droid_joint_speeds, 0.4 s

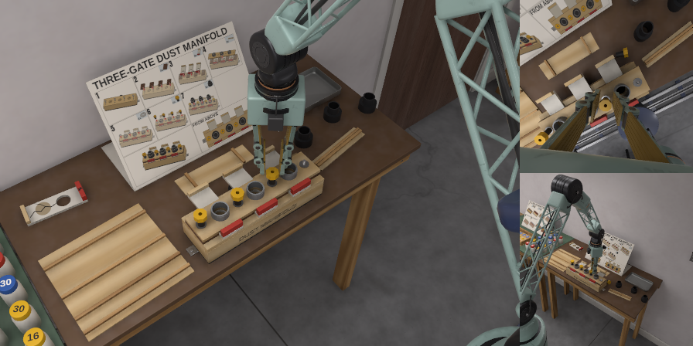R joints -1 33 114 1 34 39, 715 20 136, -1 1 -100, -62 -78 0, 33. Torso joints 153. Camera 69 573 1117, 50 -40 -77, -61 -79 1

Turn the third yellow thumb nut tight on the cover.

[-0.06, -0.06, 0.15, 0.00, -0.08, 0.06, 0.81, 0.000]
